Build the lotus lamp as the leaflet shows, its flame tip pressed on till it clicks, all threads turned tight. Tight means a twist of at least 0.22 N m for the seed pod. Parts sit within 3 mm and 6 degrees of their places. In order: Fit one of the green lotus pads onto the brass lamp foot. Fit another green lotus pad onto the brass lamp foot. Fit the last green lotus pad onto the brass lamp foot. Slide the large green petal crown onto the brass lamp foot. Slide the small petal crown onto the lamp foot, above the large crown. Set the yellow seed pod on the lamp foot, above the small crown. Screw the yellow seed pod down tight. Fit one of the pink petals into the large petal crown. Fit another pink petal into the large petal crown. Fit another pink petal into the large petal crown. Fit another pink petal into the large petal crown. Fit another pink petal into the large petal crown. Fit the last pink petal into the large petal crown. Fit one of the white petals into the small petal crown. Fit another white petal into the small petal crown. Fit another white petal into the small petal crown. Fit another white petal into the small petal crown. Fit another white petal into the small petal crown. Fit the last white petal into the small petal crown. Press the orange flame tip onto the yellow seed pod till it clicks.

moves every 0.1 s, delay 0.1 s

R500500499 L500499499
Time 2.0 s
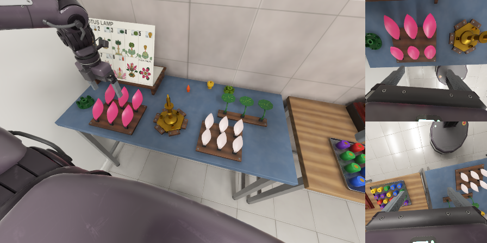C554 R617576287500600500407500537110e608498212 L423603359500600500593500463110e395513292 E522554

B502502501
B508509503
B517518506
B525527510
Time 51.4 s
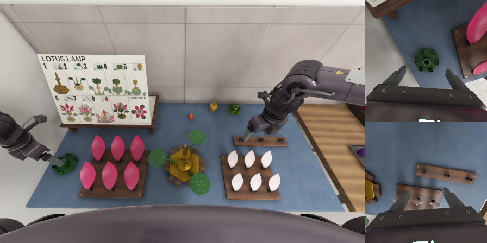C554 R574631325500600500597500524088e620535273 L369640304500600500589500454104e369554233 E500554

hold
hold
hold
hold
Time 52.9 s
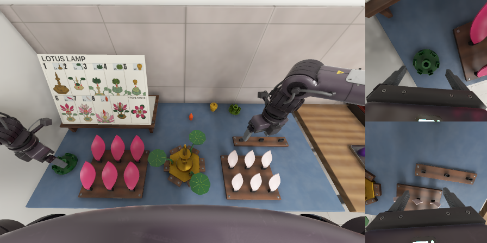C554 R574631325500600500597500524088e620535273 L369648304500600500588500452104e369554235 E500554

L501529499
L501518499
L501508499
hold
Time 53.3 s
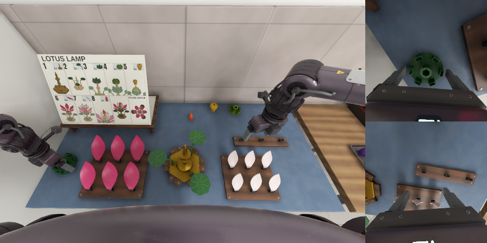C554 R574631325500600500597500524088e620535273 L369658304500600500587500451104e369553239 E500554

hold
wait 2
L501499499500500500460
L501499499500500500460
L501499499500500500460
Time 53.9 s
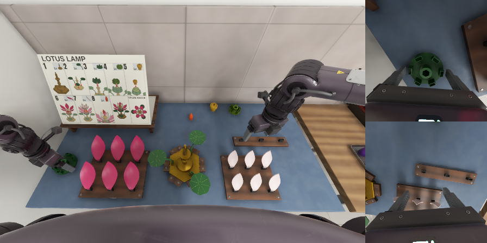C554 R574631325500600500597500524088e620535273 L369658304500600500587500451104e369553239 E500554

L500499499500500500460
L500499499500500500460
L501499499500500500490
L501494499500500500490
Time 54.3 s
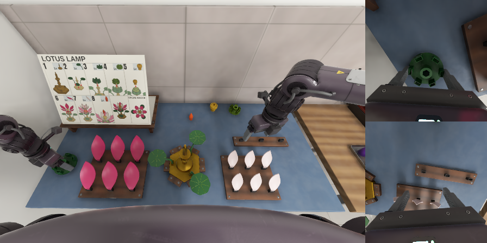C554 R574631325500600500597500524088e620535273 L369658304500600500587500451087e369553239 E500554

L501484499500500500490
L504471502
L509458507
L519455515
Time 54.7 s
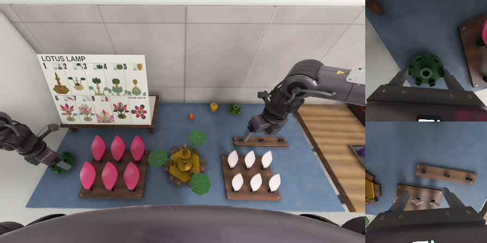C554 R574631325500600500597500524088e620535273 L370651305500600501587500451087e369553236 E500554

L532461526
L541467533
L545469534
L547472531
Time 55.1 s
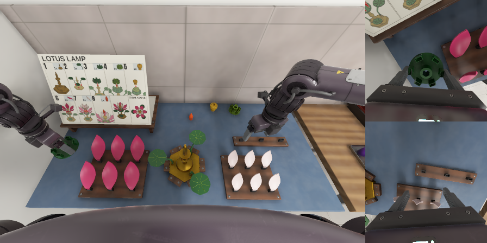C554 R574631325500600500597500524088e620535273 L384632317500600500587500451087e370549249 E500554

L550476528e514478544
L553480526500501500500e519470545
L555482524501503500500e523470543
L557484519500506500500e526473540
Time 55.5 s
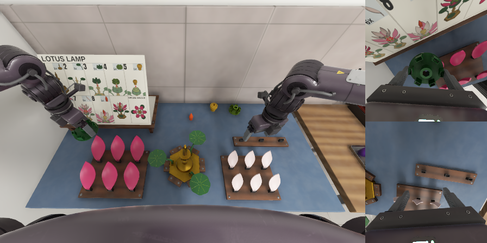C554 R574631325500600500597500524088e620535273 L404623329499600500587500451087e375541263 E500554

L558484514500508500500e528477537
L559484509500509499500e530475532
L560484503500510499500e532475528
L560484497500510500500e531480525
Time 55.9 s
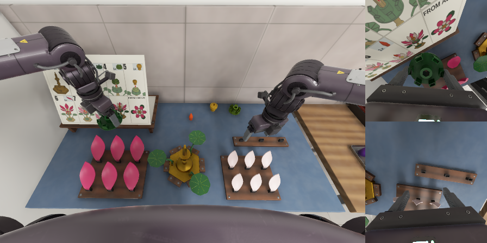C554 R574631324500600500597500524088e620535272 L433616336499600500580500440087e390526282 E500554

L560484491500510500500e533479521
L559484486500510499500e534478518
L556484481500510499500e532483515
L555484476500510499500e532485513
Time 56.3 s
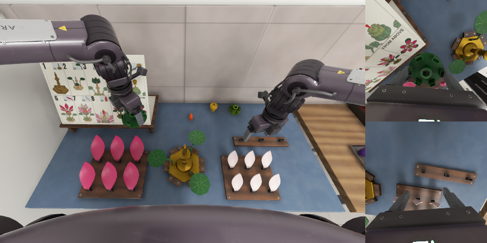C554 R574631324500600500597500524088e620535272 L456610333499600500571501430087e401519288 E500554

L553484472500509500500e534480508
L551484469500509500500e534481506
L549484465500509499500e532487506
L546486464500508499500e530490506
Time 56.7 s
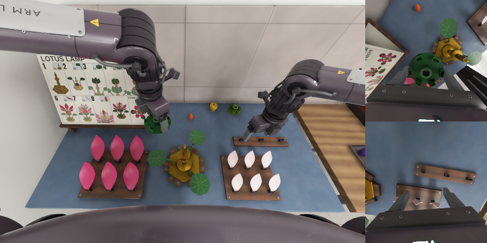C554 R574631324500600500597500524088e619535273 L480603322499600500560501420087e415511292 E500554

L542488464500507499500e531492505
L533495469499506500500
L520505479499504500500
L510509489
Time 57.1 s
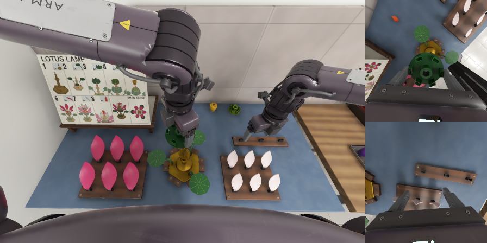C554 R574631325500600500597500524088e619535273 L498599307499600500551501414087e428507294 E500554

L502505496
hold
hold
hold
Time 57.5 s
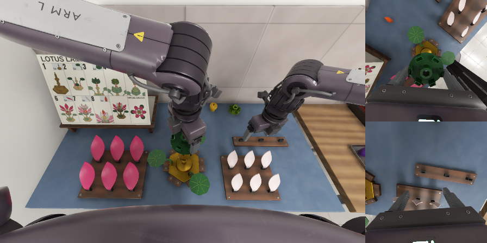C554 R574631325500600500597500524088e619535273 L501601305499600500550500413087e431508296 E500554

hold
hold
hold
hold
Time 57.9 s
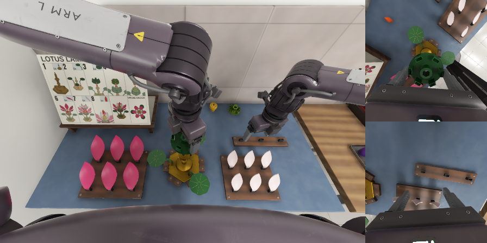C554 R574631325500600500597500524088e619535273 L501601305499600500550500413087e431508296 E500554

L497500499
hold
hold
hold
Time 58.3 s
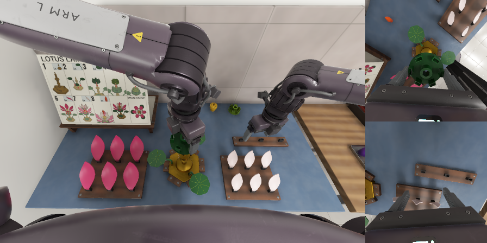C554 R574631325500600500597500524088e619535273 L501601305499600500550500413087e430508296 E500554

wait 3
L499507498
L499514498
L499519498501501499500
L499522498
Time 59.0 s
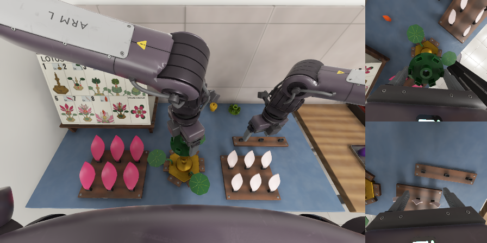C554 R574631325500600500597500524088e619535273 L501607304500600500549500413087e431511298 E500554

L498523499
L499523499e507510507
L499522499e507509506
L499521499
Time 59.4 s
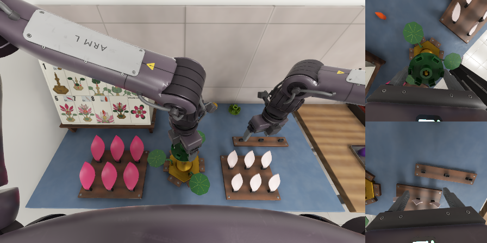C554 R574631325500600500597500524088e619535273 L501618304500600500549500413087e433516301 E500554

L499519499
L499515499
L499511499
L499508499
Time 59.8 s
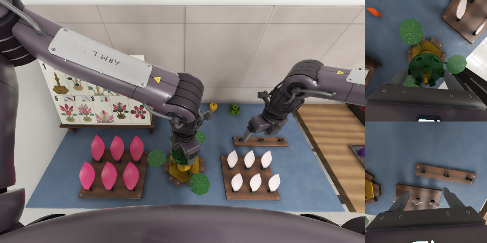C554 R574631325500600500597500524088e619535273 L501624304500600501549500413087e435519303 E500554

L499504499
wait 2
R499499499500500500492 L499502499500500500517
R499499499
hold
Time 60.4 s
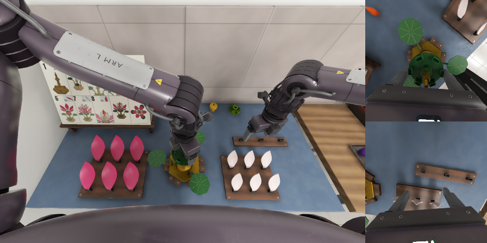C554 R574631325500600500597500524088e619535273 L501625304500600501549501413087e435521304 E500554

hold
hold
hold
R499499500500504500500 L498494499
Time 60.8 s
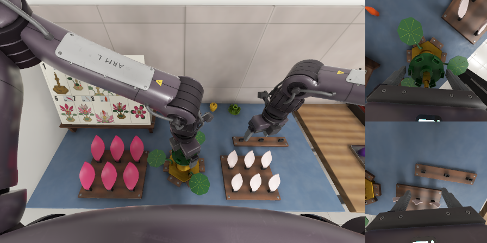C554 R574631324500600500597500524080e619535273 L501626304500600500549500413104e435521304 E500554

R499499503501511500500 L498485499
R499500508501521500500 L488480499
R499500513501531500500 L473478498e471486487
R498500516501539501500 L457484499e459488483
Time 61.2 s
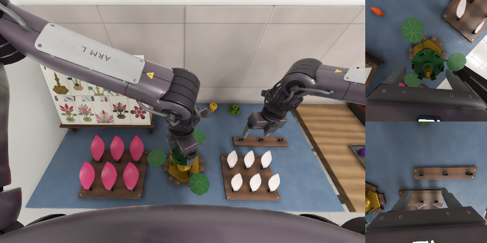C554 R574631329500600501600500493080e618535275 L495618304500600501549501413104e427516300 E500554

R498501518502544501500 L446495499e451497482
R498501519502545501500 L441505499e449505480
R499501519501546501500 L441511499e450509477
R500501519501546502500 L442513499e452512474
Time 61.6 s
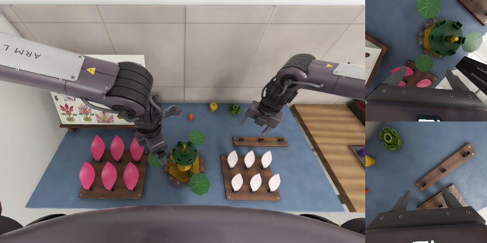C554 R574632337500600503573503431080e616537279 L471619304500600500549500413104e405517290 E500554

R500501519502546502500 L442513499e453516470
R499501519502546502500 L442513499e452528467
R499501518501546502500 L442514499
R499501519501546502500 L443514499
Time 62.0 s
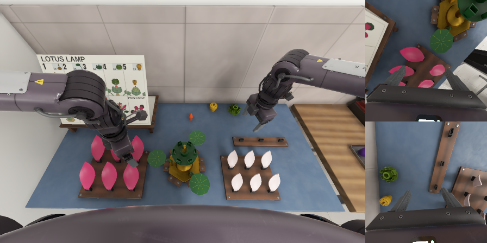C554 R574633346499600505510505401080e613540284 L445626304501600500549500413104e383528274 E500554

R499501519502546503500 L447512500
R500501519502546503500e491505511 L457510499
R501501519501546504500e489504512 L470507499e487521477
R501501519501546504500 L482504500
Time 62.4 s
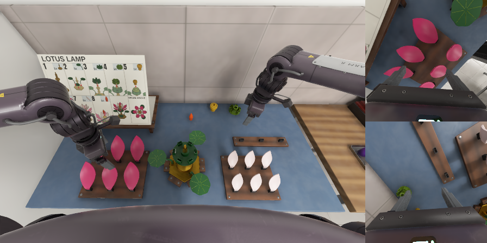C554 R574634354499600508450506414080e611542287 L428630304501600500549500413104e375536260 E500554

R501501519501546504500 L492501500
R500501522501545504500
R500501528502544504500
R500503536501534503500
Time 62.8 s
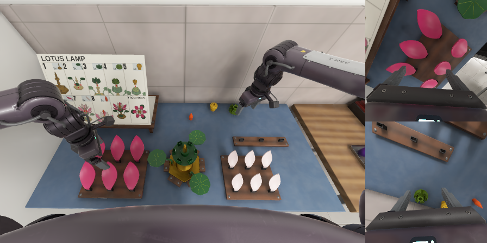C554 R574634366499599510403502474080e604546294 L425631304500600500549500413104e372540256 E500554

R500506544500518502500e458506531
R499509540501506501500e456503528
R499511526e466504519
R501510511
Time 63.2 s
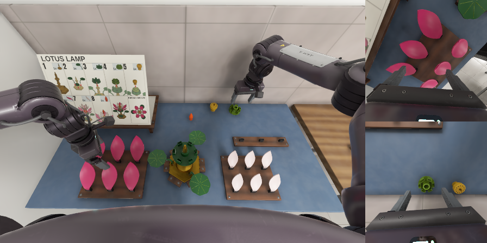C554 R574638381499599510400499491080e591548302 L425631304500600500549500413104e373540256 E500554

R502504502
hold
hold
hold
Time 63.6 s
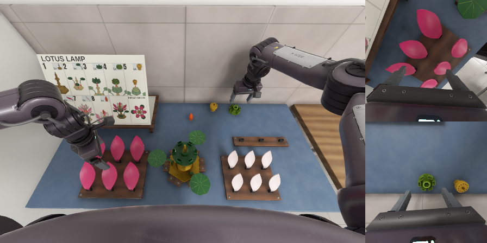C554 R574640383499599511400500491080e586549305 L425631304500600501549500413104e372540256 E500554

L500500499
hold
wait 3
R500499498 L501499499
L502498499
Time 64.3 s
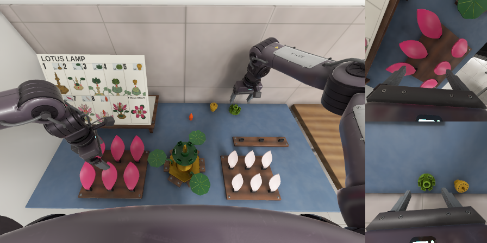C554 R574640383499599511400500490080e587549305 L425631303500600500549500413104e373540256 E500554

hold
L501499499
hold
hold
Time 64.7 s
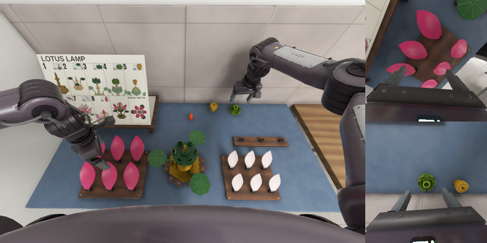C554 R574640383499599511400500490080e587549305 L425631304500600501549500413104e373540257 E500554

R500510499500501500500
R499521499500502500500
R499531501500502500500
R500535502
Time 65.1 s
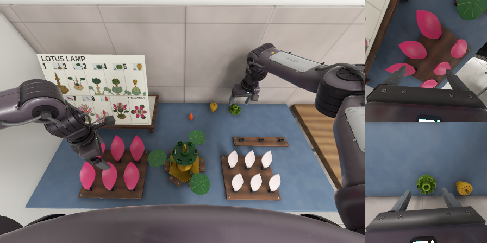C554 R573646384499599511400500492080e585552305 L425631304500600501549500413104e373540257 E500554

R500529501
R500518500
R500507499
R500501498
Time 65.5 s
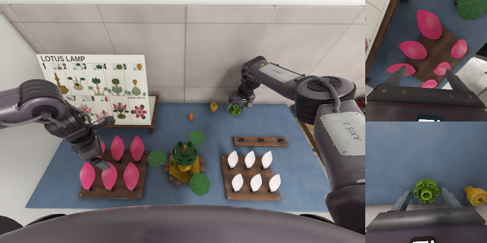C554 R573658384499599510400500493080e578561307 L425631303500600500549500413104e373540256 E500554

hold
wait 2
R500499498500501500460
R500499498500501500460
R500499497500500500460
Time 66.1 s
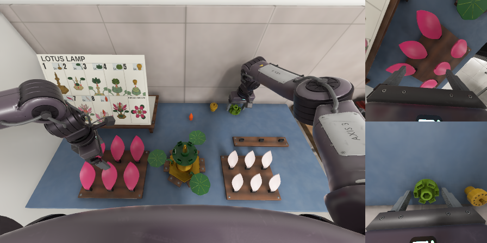C554 R573658385499599511400500494080e578561307 L425631304500600500549500413104e373540256 E500554

hold
R501499498500500500460
R501499498500500500460
R500500497500500500490
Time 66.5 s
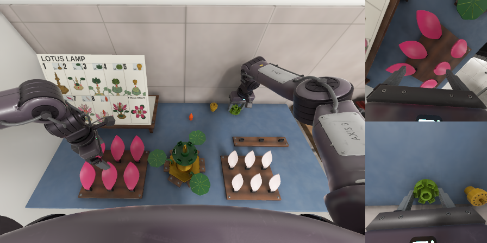C554 R573658385499599510400500494061e578561307 L425631304500600500549500413104e373540257 E500554

R500499497500500500490
R500494497500500500490
R500485498
R498472495500498500500
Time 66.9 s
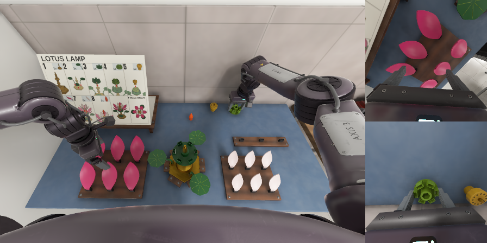C554 R573655385499599510400500494061e579559307 L425631303500600500549500413104e373540256 E500554

R493459489500495500500
R485457479500491500500e524470491
R474465467499484500500e523473489 Le502498504
R466473460498480500500e520479488
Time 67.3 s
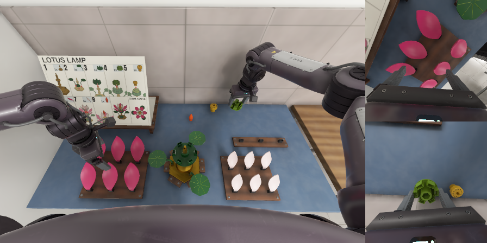C554 R566639377498599511402500478061e591548302 L425632304500600500549500413104e373540257 E500554

R463477456498478499500e514484490
R461474457498477500500
R461475457498477500500e504479494
R462476456499477500500e500477495
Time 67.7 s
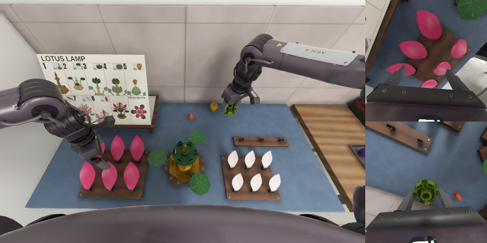C554 R549627358496600508415501447061e598538297 L425631304500600500549500413104e373540257 E500554

R461476456499477500500e497480497
R461476456499477500500e493476498
R461475457499477501500e490474498
R462476456499477501500
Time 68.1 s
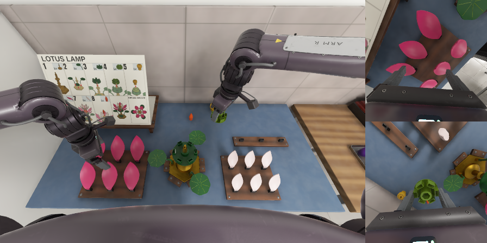C554 R534618341494600506436501424061e597531296 L425631304500600500549500413104e373540257 E500554

R461476456499477501500
R461475457499477501500e481476500
R461475457499477501500e478472499
R462477457500477501500e478479501
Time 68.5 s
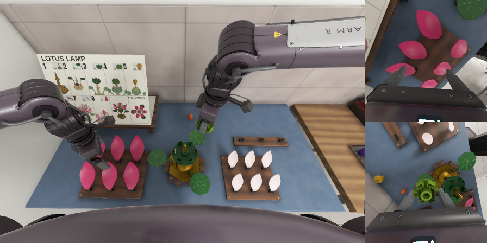C554 R515606320491600503470500405061e590518295 L425631304500600500549500413104e373540257 E500554

R464479459500478501500e478485503
R470487465500482501500e480490504
R480500476499488501500
R489506487499493501500
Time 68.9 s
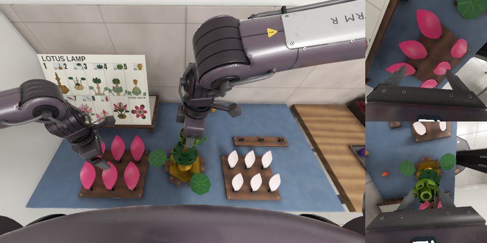C554 R503601306490600501497500400061e582513297 L425631304500600501549500413104e373540257 E500554

R496504495500497501500
R500501498
hold
hold
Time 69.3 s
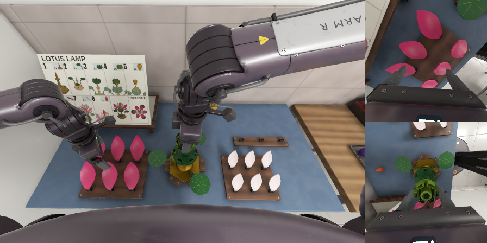C554 R501602304490599500499500400061e580514297 L425631304500600500549500413104e373540257 E500554

hold
hold
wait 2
R502499499
hold
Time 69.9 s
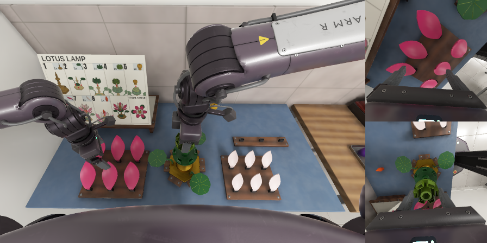C554 R501602304490599500499500400061e581514297 L425631304500600500549500413104e373540257 E500554

hold
R501500500
hold
hold
hold
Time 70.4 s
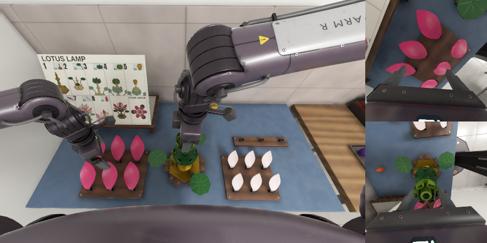C554 R501602305490599500499500400061e581514297 L425631304500600500549500413104e373540257 E500554

R501499498
hold
hold
R501508499
R500517499
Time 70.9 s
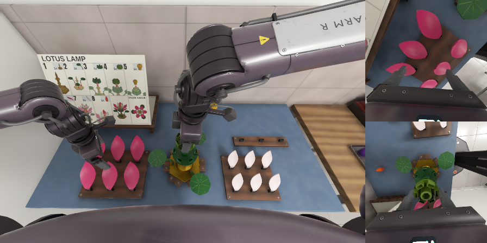C554 R501602305489599500499500400061e581514297 L425631304500600500549500413104e373540257 E500554

R500523499
R500524499
R501523499
R501519499e495508505
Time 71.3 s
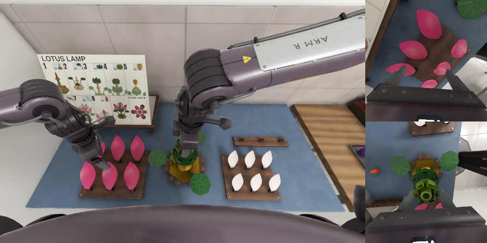C554 R501614304490599500499500400061e578520301 L425631304500600500549500413104e373540257 E500554

R501514499e496505503
R501510499
hold
R501501499
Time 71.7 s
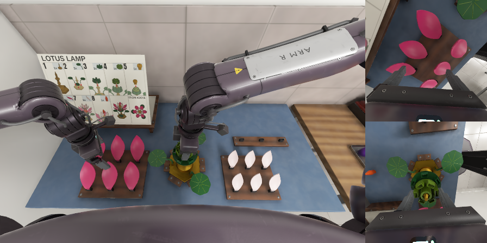C554 R501619305490599500499500400061e577521302 L425631304500600501549500413104e373540257 E500554

hold
hold
R501501499500500500519
hold
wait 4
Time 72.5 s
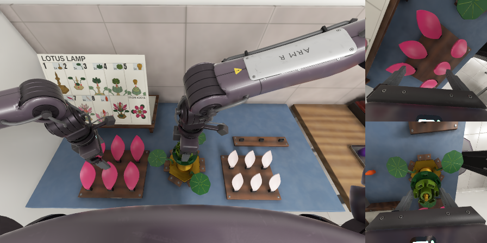C554 R501619305490599500499500400080e577522302 L425631304500600500549500413104e373540257 E500554

R502494498
R503486499
R506477505
R511469515
